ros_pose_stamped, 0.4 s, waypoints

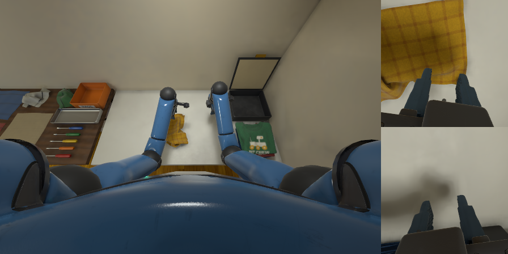R 568 -137 115, 16 0 -99, 96 22 16, 38. L 541 111 99, 14 1 -99, 96 -24 13, 38. Base. Head 0 63. Camera 93 0 796, 46 0 -89, 0 -100 0
right_pose: {position: {x: 0.5678, y: -0.1367, z: 0.1147}, orientation: {x: 0.622, y: 0.779, z: 0.050, w: 0.063}}
right_gripper: {position: 0.0384}
left_pose: {position: {x: 0.5410, y: 0.1108, z: 0.0987}, orientation: {x: 0.786, y: 0.614, z: 0.058, w: 0.039}}
left_gripper: {position: 0.0382}
base: {forward: 0.0000, left: 0.0000, turn_left: 0.000}
head: {pan: 0.003, tilt: 1.098}

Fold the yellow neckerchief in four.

right_pose: {position: {x: 0.5689, y: -0.1722, z: 0.1111}, orientation: {x: 0.674, y: 0.735, z: 0.048, w: 0.051}}
left_pose: {position: {x: 0.5739, y: 0.0727, z: 0.0842}, orientation: {x: 0.711, y: 0.703, z: 0.014, w: 0.023}}
left_gripper: {position: 0.0412}
base: {forward: 0.0000, left: -0.0001, turn_left: 0.000}
